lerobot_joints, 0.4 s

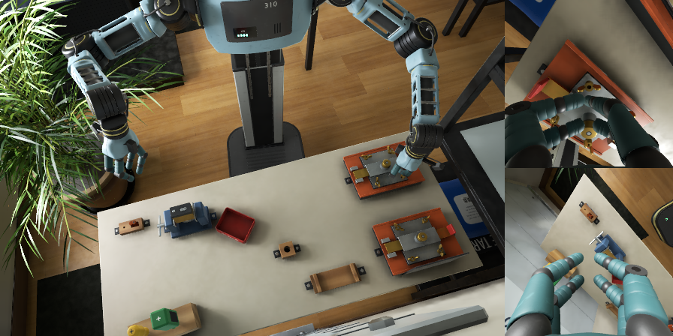R joints 57 73 -40 110 -108 98 64, 492 -394 330, 31 -12 -94, -75 58 -32, 14, tips 19 -15 131, 19 15 131, -19 15 131, -19 -15 131. L joints 35 58 -44 80 -115 81 -27, 479 415 71, 0 0 -100, 77 -64 0, 0, tips 1 0 132, 19 -13 105, -19 -13 105, -19 13 105. Torso joints 833. Base. Camera 925 -53 1138, -44 -2 -90, 11 99 -7
{"right_j1.pos": 56.7, "right_j2.pos": 73.2, "right_j3.pos": -39.7, "right_j4.pos": 109.5, "right_j5.pos": -108.5, "right_j6.pos": 97.8, "right_j7.pos": 64.5, "right_grip.pos": 12, "right_thumb_x.pos": 19.0, "right_thumb_y.pos": -14.8, "right_thumb_z.pos": 131.1, "right_index_x.pos": 18.6, "right_index_y.pos": 15.1, "right_index_z.pos": 131.3, "right_middle_x.pos": -18.6, "right_middle_y.pos": 15.0, "right_middle_z.pos": 131.0, "right_ring_x.pos": -18.6, "right_ring_y.pos": -15.0, "right_ring_z.pos": 131.0, "left_j1.pos": 35.0, "left_j2.pos": 57.8, "left_j3.pos": -44.4, "left_j4.pos": 80.1, "left_j5.pos": -114.9, "left_j6.pos": 81.3, "left_j7.pos": -26.8, "left_grip.pos": 0, "left_thumb_x.pos": 1.4, "left_thumb_y.pos": -0.1, "left_thumb_z.pos": 132.0, "left_index_x.pos": 18.6, "left_index_y.pos": -12.7, "left_index_z.pos": 105.5, "left_middle_x.pos": -18.6, "left_middle_y.pos": -13.0, "left_middle_z.pos": 105.2, "left_ring_x.pos": -18.6, "left_ring_y.pos": 12.7, "left_ring_z.pos": 105.4, "t1.pos": 832.7, "forward.pos": 0.0, "left.pos": 0.0, "turn_left.pos": 0.0}

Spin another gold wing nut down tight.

{"right_j1.pos": 56.8, "right_j2.pos": 73.0, "right_j3.pos": -39.8, "right_j4.pos": 109.4, "right_j5.pos": -108.6, "right_j6.pos": 98.0, "right_j7.pos": 64.5, "right_grip.pos": 13, "right_thumb_x.pos": 19.0, "right_thumb_y.pos": -14.7, "right_thumb_z.pos": 131.1, "right_index_x.pos": 18.6, "right_index_y.pos": 15.9, "right_index_z.pos": 130.9, "right_middle_x.pos": -18.6, "right_middle_y.pos": 14.9, "right_middle_z.pos": 131.0, "right_ring_x.pos": -18.6, "right_ring_y.pos": -15.3, "right_ring_z.pos": 130.7, "left_j1.pos": 36.1, "left_j2.pos": 56.8, "left_j3.pos": -44.4, "left_j4.pos": 72.7, "left_j5.pos": -114.3, "left_j6.pos": 79.4, "left_j7.pos": -33.1, "left_grip.pos": 0, "left_thumb_x.pos": 1.3, "left_thumb_y.pos": -0.6, "left_thumb_z.pos": 132.0, "left_index_x.pos": 18.6, "left_index_y.pos": -13.3, "left_index_z.pos": 105.6, "left_middle_x.pos": -18.6, "left_middle_y.pos": -13.0, "left_middle_z.pos": 106.0, "left_ring_x.pos": -18.6, "left_ring_y.pos": 13.1, "left_ring_z.pos": 106.1, "t1.pos": 832.7, "forward.pos": 0.0, "left.pos": -0.1, "turn_left.pos": 0.0}
